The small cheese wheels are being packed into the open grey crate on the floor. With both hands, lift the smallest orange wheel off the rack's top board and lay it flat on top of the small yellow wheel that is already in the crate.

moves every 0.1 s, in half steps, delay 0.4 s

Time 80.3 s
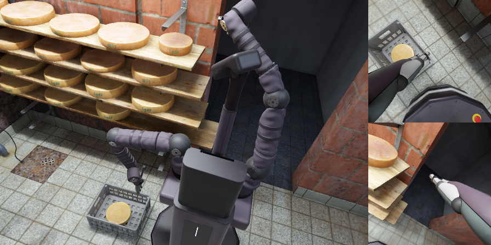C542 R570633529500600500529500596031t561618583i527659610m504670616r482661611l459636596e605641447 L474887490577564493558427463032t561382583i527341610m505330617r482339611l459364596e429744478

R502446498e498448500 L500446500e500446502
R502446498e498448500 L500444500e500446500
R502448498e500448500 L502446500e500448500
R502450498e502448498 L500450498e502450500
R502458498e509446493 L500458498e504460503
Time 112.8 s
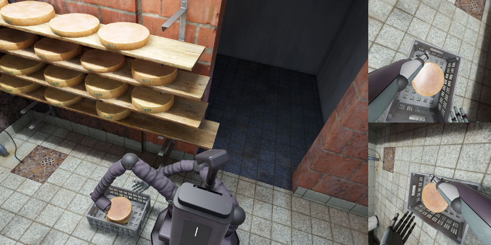C542 R435909498419521445484582555032t561618583i527659610m504671616r481661611l459636596e552818491 L408914483543556571567427517032t561382583i527341610m505330617r482339610l459364596e446790473

R507486509477520491500
R511484510473524488500
R515484508469526488500
R519486509467528487500
R521488507467530487500
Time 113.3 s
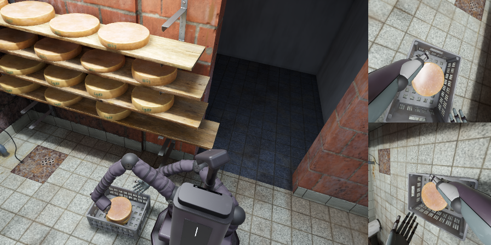C542 R435907499415519451492588547032t561618583i527660610m504671616r481661611l459636596e551815489 L408914483543556571567427517032t561382583i527341610m505330617r482339610l459364596e446790473

R525488508470530486500
R531490507470530486500
R538492503470530486500
R542494502467530487500
R549496499467530487500
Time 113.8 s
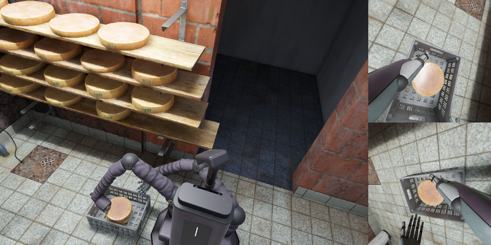C542 R438905501408517464507596527032t561618583i527659610m504671616r481661611l459636596e551810486 L408914483543556571567427517032t561382583i527341610m505330617r482339610l459364596e446790473

R553500496470530486500
R560502490470530486500
R563508487472530486500
R565518485472532486500
R559538484475532488500
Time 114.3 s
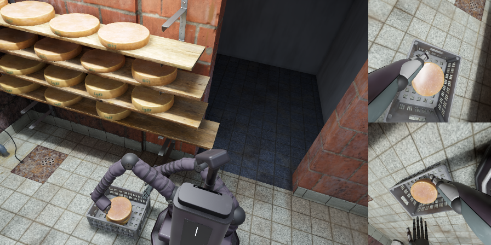C542 R447904503404521481521598501032t561618583i527659610m504671616r481661611l459636596e552803482 L408914483543556571567427517032t561382583i527341610m505330617r482339610l459364596e446790473

R551560485477528489500
R532580490485520492500
R515594494
R501598496
R494596499
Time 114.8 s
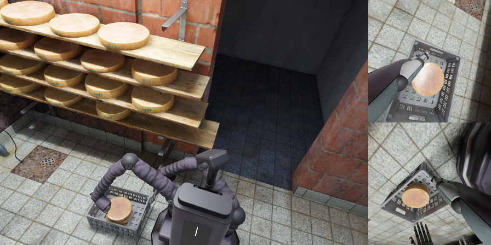C542 R460910501404529500528592473032t561618583i527659610m504671616r481661611l459636596e556798481 L408914483543556571567427517032t561382583i527341610m505330617r482339610l459364596e446790473

R486586498
R480578499
R470560498
R462544499
R458524498502500502500
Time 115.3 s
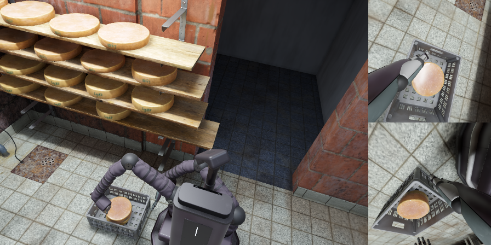C542 R461929500405531504528591469032t561618583i527659610m504671616r481661611l459636596e553809487 L408914483543556571567427517032t561382583i527341610m505330617r482339610l459364596e446790473

R458512500
R456502500501502506500
R453496501501504510500
R449494501502506516500i500499501
R437490501503506521500i500495505
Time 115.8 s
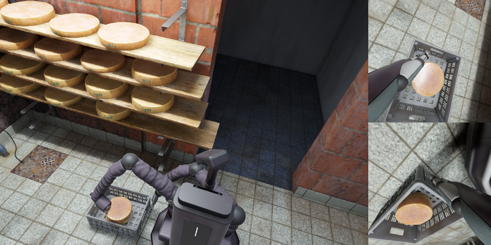C542 R454940500405530504528591469032t561618583i527659610m504671616r481661611l459636596e547822487 L408914483543556571567427517032t561382583i527341610m505330617r482339610l459364596e446790473

R425490499504506527500m500495506
R413490500506506531500t499498503i499494507m500491511 L500498500
R413490498505506535500t499498504i498493509m500490513l500500501
R420492497503508535500t499499503i498493510m499489514r500499502
R424494497503510535500t500500501i498492511m499487515
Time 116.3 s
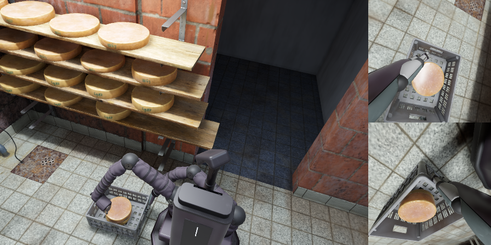C542 R446940501404527506524592469037t562620580i528666601m505678607r482663609l459636595e542826484 L408914483543556571567427517032t561382583i527341610m505330617r482339610l459364596e446791473

R424494497503510533500i498491512m499490513r501498502
R428496498503508533500t500501499i498490512m499489514r500499500 L500498500
R434496497504508531500i497489513m499488514
R444498498502508529500i497488514m499487515r500501499
R454496497501508524500i497488513m500487515
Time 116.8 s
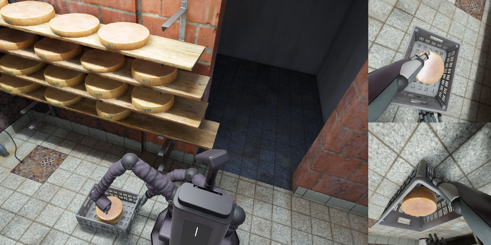C542 R433938500402515509511595471037t561618584i528664603m504677608r481661612l459636596e541835485 L408914483543556571567427517032t561382583i527341610m505330617r482339610l459364596e446790473

R474494500501506520500m500485515
R498488500
R520478501
R532464503m499488511
R538446503i499495505m499490510
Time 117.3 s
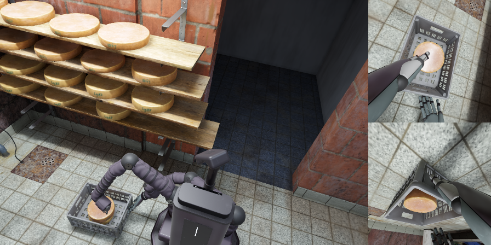C542 R423938500401504513500596472032t561618583i527658611m504672615r482661611l459636596e540845486 L408914483543556571567427517032t561382583i527341610m505330617r482339610l459364596e446790473

R538428503i501504496m500492506
R532414503i502508492m500508493
R522406501i502508491m501512489
R514404500i501505495m500510491
R508406499m500505495
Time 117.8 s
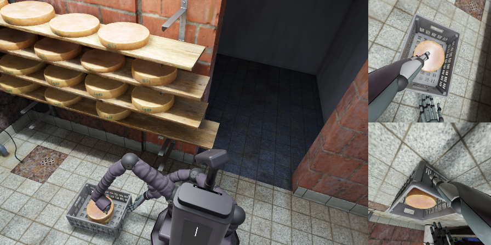C542 R428932500401499514495596472020t561618583i525650620m504658628r482661611l459636596e549846494 L408914483543556571567427517032t561382583i527341610m505330617r482339610l459364596e446790473

R506414499i500501499
R502424500
R502440500
R500456498
R500472500
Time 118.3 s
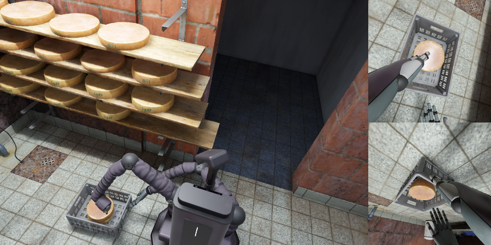C542 R432913500401498515494596472031t561618583i527660610m504670617r482661611l459636596e556830498 L408914483543556571567427517032t561382583i527341610m505330617r482339610l459364596e446790473

hold
hold
hold
hold
hold
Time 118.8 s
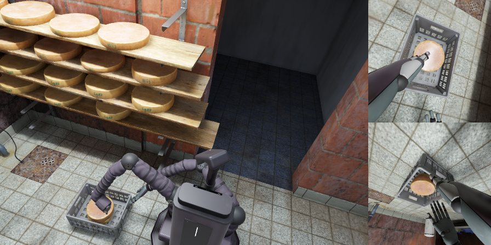C542 R433902500401498514494596472032t561618583i527660610m504671616r482661611l459636596e557818495 L408914483543556571567427517032t561382583i527341610m505330617r482339610l459364596e446790473

hold
hold
hold
hold
hold
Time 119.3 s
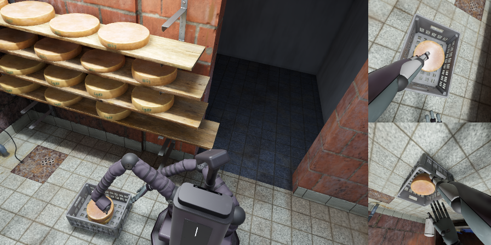C542 R433902500401497514494596472032t561618583i527660610m504671616r482661611l459636596e557818494 L408914483543556571567427517032t561382583i527341610m505330617r482339610l459364596e446790473

hold
hold
hold
hold
hold
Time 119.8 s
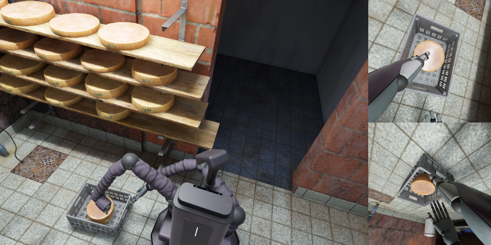C542 R433902500401497514494596472032t561618583i527660610m504671616r482661611l459636596e557818494 L408914483543556571567427517032t561382583i527341610m505330617r482339610l459364596e446790473

done
